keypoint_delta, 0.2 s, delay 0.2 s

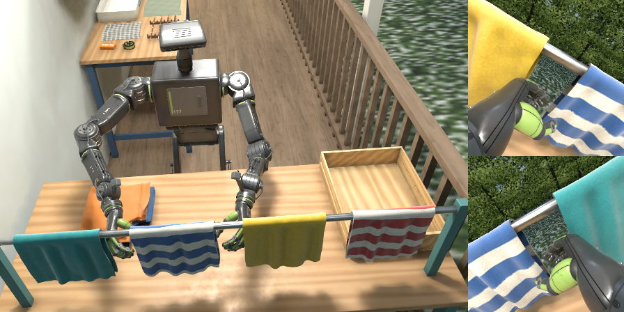R -341 1075 804, 80 38 -46, -46 -10 -88, 35, tips 15 21 124, 21 72 125, 4 71 125, -12 72 121, -27 74 109. L -69 1081 827, -75 38 -54, -55 9 83, 35, tips 15 -22 124, 21 -72 125, 4 -72 125, -13 -73 121, -28 -74 109. Base. Camera 2119, -2 66 75, 100 3 0

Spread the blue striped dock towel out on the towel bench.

R505500499497500495502501503t500500500i500500500r500500500l500500500 L496500499502500496497501503t500500500m500500500r500500500l500500500 B500500500
